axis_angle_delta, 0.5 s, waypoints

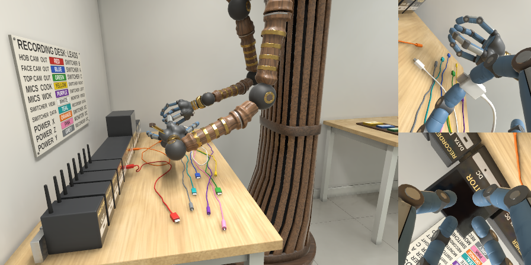R 533 -256 170, 92 -15 -37, 8 98 -20, 38, tips 0 -29 179, 29 0 179, 0 29 179, -29 0 179. L 506 18 166, 1 -100 7, 14 7 99, 16, tips 0 23 162, 116 0 177, 0 -12 162, -129 0 171. Base. Camera 535 1170 436, -14 -96 -25, -99 15 -3

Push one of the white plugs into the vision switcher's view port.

right position: -2.8 14.2 1.6; rotation: -0.51 -0.34 0.79 33.0; gripper: 3.7; thumb: 0.0 0.0 0.0; index: 0.0 0.0 0.0; middle: 0.0 0.0 0.0; ring: 0.0 0.0 0.0
left position: 0.0 0.0 0.0; gripper: 0.2; thumb: 0.0 -0.5 -0.3; index: 0.1 0.0 0.0; middle: 0.0 0.8 -0.6; ring: 0.0 0.0 0.0
base: 0.0 0.0 0.0
